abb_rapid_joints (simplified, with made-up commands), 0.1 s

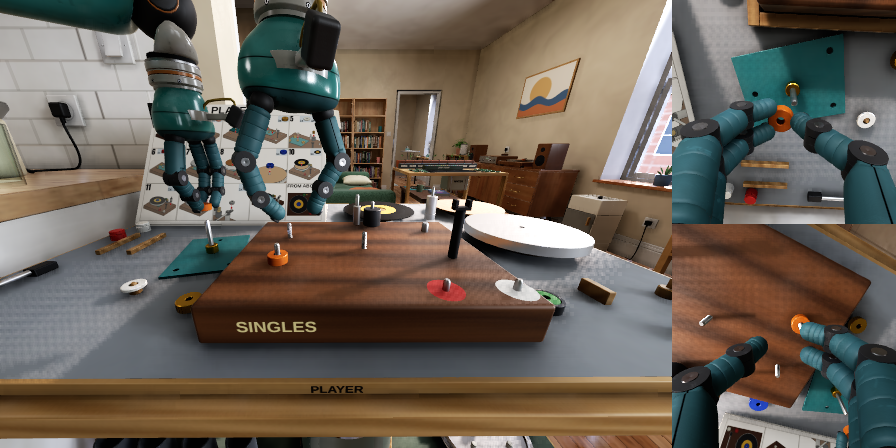R joints 115 36 -73 101 -83 89 154, 422 43 124, -2 4 -100, -45 89 4, 27, tips 0 -22 146, 12 21 147, -12 21 147. L joints 102 66 -69 98 -87 90 -125, 533 207 101, 2 0 -100, -100 1 -2, 11, tips 0 14 145, 12 -14 147, -12 -15 147. Torso joints 406. Base. Head 0 19. Camera 192 0 177, 95 0 -32, 0 -100 0
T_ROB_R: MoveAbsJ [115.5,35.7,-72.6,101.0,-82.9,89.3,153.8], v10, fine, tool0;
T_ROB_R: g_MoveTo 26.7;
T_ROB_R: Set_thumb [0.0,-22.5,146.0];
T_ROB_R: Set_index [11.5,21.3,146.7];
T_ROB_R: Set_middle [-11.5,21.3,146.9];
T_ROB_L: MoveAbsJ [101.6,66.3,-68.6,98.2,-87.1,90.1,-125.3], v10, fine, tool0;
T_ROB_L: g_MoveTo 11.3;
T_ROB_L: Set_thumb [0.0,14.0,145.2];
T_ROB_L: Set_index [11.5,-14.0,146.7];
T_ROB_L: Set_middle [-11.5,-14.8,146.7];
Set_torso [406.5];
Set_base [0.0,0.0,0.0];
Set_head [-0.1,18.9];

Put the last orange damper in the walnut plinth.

T_ROB_R: MoveAbsJ [114.3,42.5,-70.4,103.1,-80.9,91.6,137.8], v300, fine, tool0;
T_ROB_R: g_MoveTo 27.1;
T_ROB_R: Set_thumb [0.0,-23.3,145.9];
T_ROB_R: Set_index [11.5,21.5,146.6];
T_ROB_R: Set_middle [-11.5,21.5,146.9];
T_ROB_L: MoveAbsJ [103.8,61.6,-68.2,100.9,-86.3,92.1,-117.6], v300, fine, tool0;
T_ROB_L: g_MoveTo 0.0;
T_ROB_L: Set_thumb [0.0,6.4,142.8];
T_ROB_L: Set_index [11.5,-8.6,145.1];
T_ROB_L: Set_middle [-11.5,-8.5,144.8];
Set_torso [407.6];
Set_base [0.0,-0.1,0.0];
